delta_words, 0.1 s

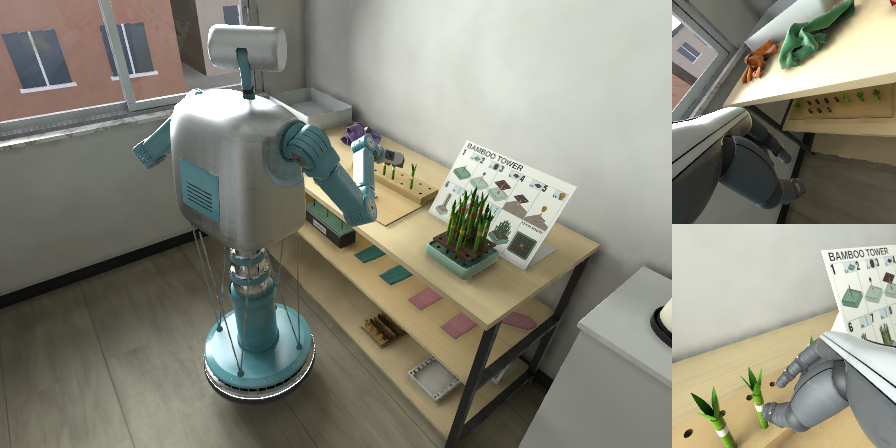R 250 753 1508, 16 71 68, 97 -1 -23, 13, tips 16 27 125, 16 66 126, 7 44 74. L -481 821 1728, 0 100 0, -6 0 -100, 12, tips 15 -27 124, 15 -67 125, 6 -43 74. Base. Camera 879, 1 57 82, 100 -2 0

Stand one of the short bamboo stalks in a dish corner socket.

R right 4 down 12 away 15 open 1t500500500i500500500m500500500 L right 0 open 1t500500500i500501500m500500500 B500500500
